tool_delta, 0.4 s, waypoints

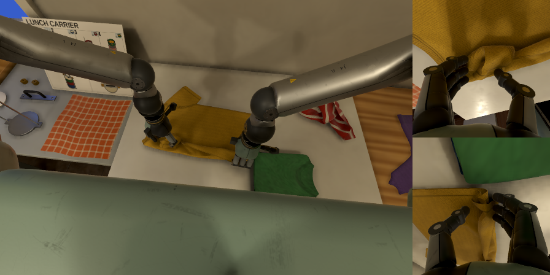R 132 643 238, -2 100 7, -20 7 -98, 42, tips 0 -31 145, 23 29 147, 0 29 146, -23 29 147. L -161 638 296, 0 100 -4, 80 -2 -60, 48, tips 0 34 145, 23 -32 147, 0 -32 146, -23 -32 147. Base. Head 6 64. Camera 1496, 0 90 43, 100 0 0

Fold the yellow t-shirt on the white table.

R499497500511499500501t500500500i500500500m500500500r500501500 L501500503506510499501t500500500i500501500m500499500r500500500 B500500500 E498498
